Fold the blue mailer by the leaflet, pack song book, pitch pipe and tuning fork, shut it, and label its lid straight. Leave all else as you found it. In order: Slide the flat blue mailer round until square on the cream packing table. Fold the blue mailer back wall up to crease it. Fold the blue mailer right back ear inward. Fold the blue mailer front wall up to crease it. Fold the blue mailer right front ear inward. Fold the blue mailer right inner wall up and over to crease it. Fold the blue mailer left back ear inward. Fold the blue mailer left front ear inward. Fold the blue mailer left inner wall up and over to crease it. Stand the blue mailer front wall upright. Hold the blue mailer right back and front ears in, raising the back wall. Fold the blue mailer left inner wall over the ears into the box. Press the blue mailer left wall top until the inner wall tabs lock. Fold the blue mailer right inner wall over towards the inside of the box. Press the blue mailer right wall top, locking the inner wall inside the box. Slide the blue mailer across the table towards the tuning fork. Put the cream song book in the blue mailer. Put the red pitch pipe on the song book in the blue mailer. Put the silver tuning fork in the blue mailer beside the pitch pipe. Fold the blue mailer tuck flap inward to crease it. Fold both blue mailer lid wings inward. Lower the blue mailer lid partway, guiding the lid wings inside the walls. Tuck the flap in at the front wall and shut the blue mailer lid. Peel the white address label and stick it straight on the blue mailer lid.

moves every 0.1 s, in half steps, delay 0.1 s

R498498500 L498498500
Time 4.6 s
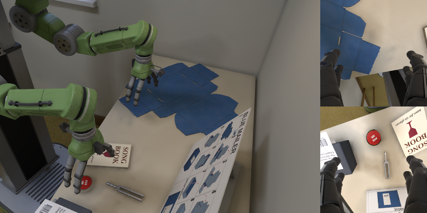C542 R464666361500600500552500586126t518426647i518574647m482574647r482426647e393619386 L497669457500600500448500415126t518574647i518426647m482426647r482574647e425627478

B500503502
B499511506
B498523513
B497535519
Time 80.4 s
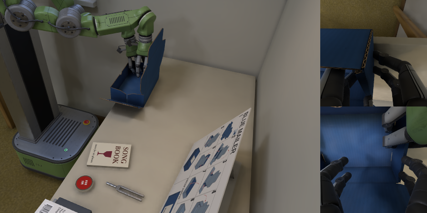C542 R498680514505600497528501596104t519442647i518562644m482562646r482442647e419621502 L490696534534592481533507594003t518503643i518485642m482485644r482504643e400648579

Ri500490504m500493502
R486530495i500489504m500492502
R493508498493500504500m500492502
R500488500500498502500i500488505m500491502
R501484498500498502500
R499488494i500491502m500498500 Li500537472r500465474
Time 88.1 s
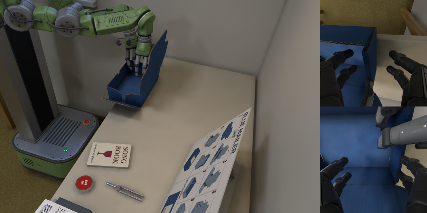C542 R497680514504600498530500595101t519442647i518559646m482558647r482442647e419621501 L487686535528591469537519591073t518540646i518451647m482455647r482539646e400646580

L494462510489506515500i500502500m500502500
L497466511492504516500i500504500m500503500
L499476513498502519500i500504500
L503484512505502519500i500505500
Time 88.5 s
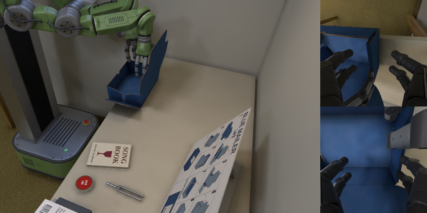C542 R497680514504600498530500595101t519442647i518559646m482558647r482442647e419621501 L486679537517591463537529588074t518542646i518452647m482456647r482542647e403643580

L505494513509500520500i500504500
Ri500476504 L507500513512500522500
Rm500486500 L507504513513498521500
L507504513513498518500
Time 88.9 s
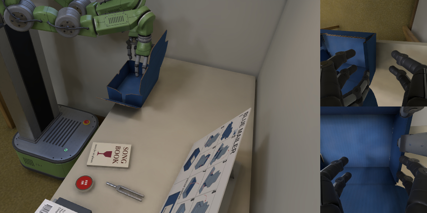C542 R497680514504600498530500595101t519442647i518559646m482558647r482442647e419621501 L486677541503595469533529590070t518542646i518456647m482456647r482542647e411638579

L505508511509500512500
Rm500487501 L504510507504500507500
Rm500488501 L503514505
L503512503
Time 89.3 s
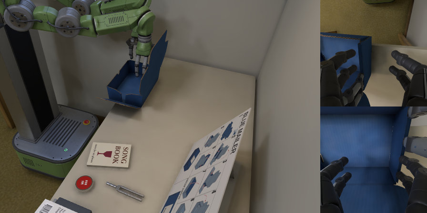C542 R497680514504600498530500595100t519442647i518558646m482557646r482442647e419621501 L487679543496596473530527592070t518542646i518456647m482456647r482542647e416635578

hold
L501502498
Rm500489502
hold
L501502498
Ri500476503
Rm500489502
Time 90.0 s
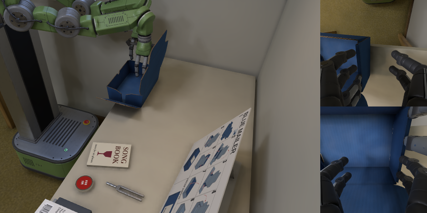C542 R497680514505600498530500595101t519442647i518559647m482557646r482442647e419621501 L487680544496596474530526592070t518542646i518456647m482456647r482542647e416635578

Ri500475503 L501502498
hold
Rm500490502
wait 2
L501506498
L502510500
L502512500
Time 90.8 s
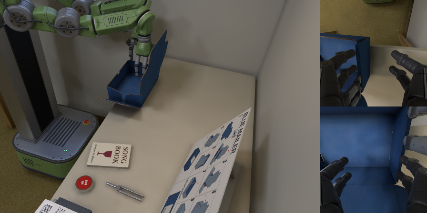C542 R497680514505600498530500595101t519442647i518559647m482557647r482442647e419621501 L487681544496596474530526592070t518542646i518456647m482456647r482542647e416635578

Rm500491502 L504512501
R482548486i500475502m500491501 L504514501
R482546486 L504518501
R485544487482498509500 L502522501i500502500
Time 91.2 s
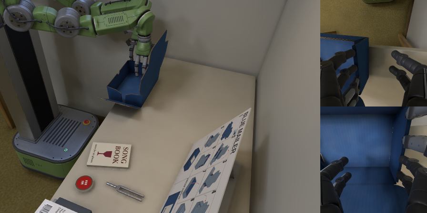C542 R497680514505600498530500595100t519442647i518558647m482557647r482442647e419621501 L487683544496596473530527591071t518542646i518455646m482456647r482542647e416636578

R485542487483498508500i500475502m500492501 L502526501m500502500
L502524500i500505501
R486540487m500494501 Li500508502m500505500
L500522498i500509502m500507500
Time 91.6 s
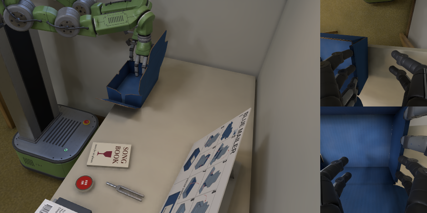C542 R497680514505600498531501595099t519442647i518557646m482555647r482442647e419621501 L487684545496596471531529591075t518542646i518451645m482452646r482542647e417637579

Rm500495501 Li500511502m500508500
Ri500478503m500496501 Li500512502
Rm500497501 Li500513502m500509501
Ri500479503m500498501 Li500515502
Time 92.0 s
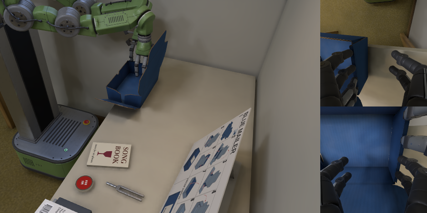C542 R497680514504600497530501595098t519442647i518556646m482555647r482442647e419621502 L487684544495595470531529590075t518542646i518451645m482453646r482542647e417637579

Ri500480503 Li500516502m500510501
Rm500499501 L500522502i500516502m500511500
R487536491487498505500i500480503m500499500 Li500517502
R492526492491498504500i500481503m500501500 Li500518501m500511500
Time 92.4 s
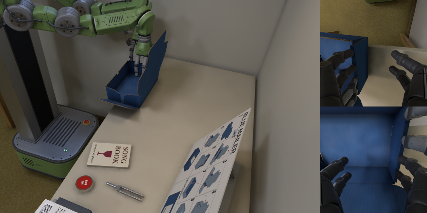C542 R497680514504600497531501595098t519442647i518556647m482555648r482442647e419621502 L487684544495595470531530590074t518542646i518452646m482454647r482542647e417637579

R496514493495496503500 Li500519501m500512500
R501502494497496503500m500502499 Li500519501
R501496494498496500500i500483502m500503499 Li500520501m500513499
R501490494i500485501 Li500520501m500514499
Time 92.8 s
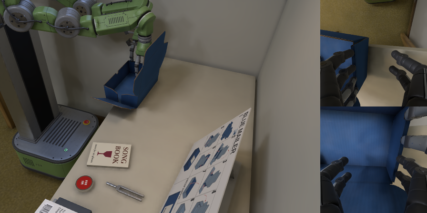C542 R497679513504600500530499595095t519442647i518553649m482556647r482442647e419621501 L488684544495595470531530590073t518542646i518453646m482453647r482542647e417637579

R499490494i500488500 Li500520501m500515499
Ri500500499 Lm500514499
Ri500513498
Ri500516498 Li500513501m500507499
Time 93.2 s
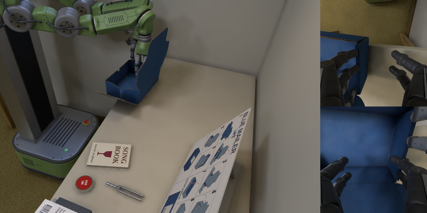C542 R497678512504600499529500596085t519442647i518543649m482558647r482442647e419620501 L488683544495595470531530590065t518542646i518462646m482462646r482542647e417636579

Ri500512498 Li500510502m500504500
Li500506502m500501500
Li500503502m500498501
R500502500 L491524498508500500500i500500502m500495502
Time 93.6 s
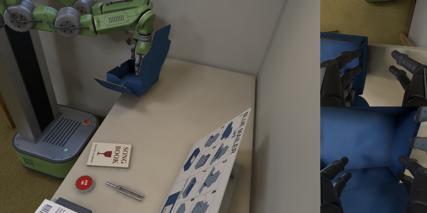C542 R497678513504600498529500596099t519442647i518557647m482558647r482442647e419620501 L488683545496596471530529591059t518543646i518467646m482467645r482542647e417636579

Li500498502m500493502
R502502500 Li500498501m500492502
Li500501500m500492503
Li500502500m500494503
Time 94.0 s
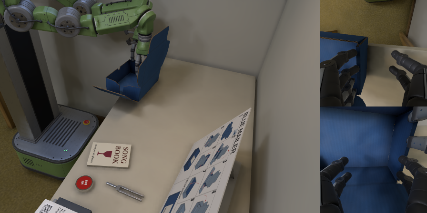C542 R497678513504600499529500596099t519442647i518558647m482558647r482442647e419620501 L488684544496596471530529591069t518543646i518457648m482460645r482542647e417637579

Li500505500m500496503
Li500508499
Li500511499
Li500513499m500502502
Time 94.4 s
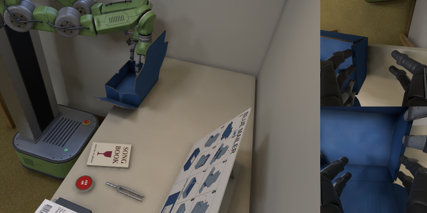C542 R497678513504600499529500596100t519442647i518558647m482558647r482442647e419620501 L488684544496596471530529591077t518542646i518450647m482453647r482542647e416637579

Li500515499
R498500499t500503500m500499500 Lt500499500i500507500m500500501r500499500
R489480480501494498500t500509500i500494500m500494500r500506500 L495510503t500493500i500502500m500506500r500493500
R476452454503486495500t500513500i500489500m500488500r500511500e473514474 L495500503t500488500i500501500m500511500r500488500
R462448427504472493500t500509500i500489500m500488500r500511500e458528461 L494490499t500488500i500501500r500488500
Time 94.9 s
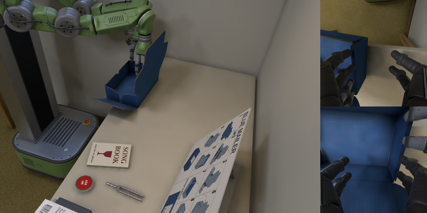C542 R496677511504600499528500596095t519446647i518556647m482556647r482444647e418621500 L488684544496596471530528591076t518540646i518448646m482452647r482541647e416637579

R451466407506458490500t500505500i500489500m500488500r500511500 L493482498t500488500m500501500r500488500e501496496
R442482399505448488500t500502500i500488500m500488500r500511500 L500468482509506494500t500498500i500504501m500502500r500498500e505494488
R442486399505446488500t500503500i500488500m500488500r500511500 L508452457515514484500t500489497i500523498m500518497r500483495e511488477
R442486397505446488500t500506500i500495500m500495500r500505500 L507450436515512484500t500476491i500544491m500540489r500466486e513484468
